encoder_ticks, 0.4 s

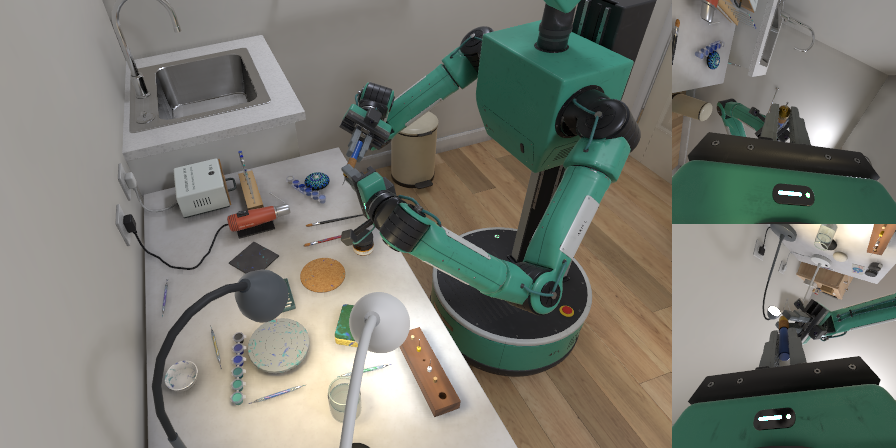R joints 53 12 -40 113 38 -55 -16, 625 89 1088, 60 79 -11, -71 47 -53, 14. L joints 49 26 -14 90 -70 73 56, 664 147 1081, 13 -99 -3, 20 0 98, 16. Torso joints 518. Base. Camera 937 931 1697, -21 -71 -67, -93 35 -8
2654,2185,1594,3330,2480,1422,1864,14,2605,2348,1891,3076,1255,2882,2683,16,518,0,0,2048

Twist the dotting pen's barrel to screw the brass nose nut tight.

2555,2025,1750,3326,2465,1293,2280,0,2606,2349,1890,3076,1252,2883,2678,0,517,0,0,2048
